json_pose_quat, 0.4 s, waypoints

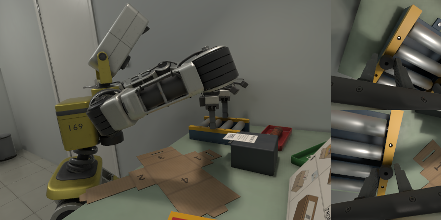R 423 -113 74, 0 0 -100, -46 -89 0, 33. L 546 -11 74, 0 0 -100, -58 -81 0, 33. Base. Camera 80 -738 301, 24 95 -21, 96 -26 -9
{"right": {"position": [0.423, -0.113, 0.074], "rotation": [0.001, -0.971, 0.239, -0.001], "gripper": 0.033}, "left": {"position": [0.546, -0.011, 0.074], "rotation": [0.001, 0.953, -0.304, -0.002], "gripper": 0.033}, "base": [0.000, 0.000, 0.000]}

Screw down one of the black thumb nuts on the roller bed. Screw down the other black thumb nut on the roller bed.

{"right": {"position": [0.423, -0.113, 0.075], "rotation": [0.000, -0.994, 0.106, -0.001], "gripper": 0.022}, "left": {"rotation": [0.002, 0.985, -0.173, -0.001], "gripper": 0.023}}
